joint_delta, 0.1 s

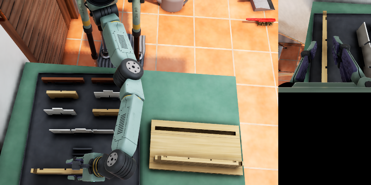R joints -27 94 60 34 68 99 70, 913 -27 134, 5 -71 -70, -100 -7 0, 38. Torso joints 595. Base. Camera 977 191 1048, -38 -1 -93, -7 100 2

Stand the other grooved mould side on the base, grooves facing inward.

R494493502512502494497500 B500500500
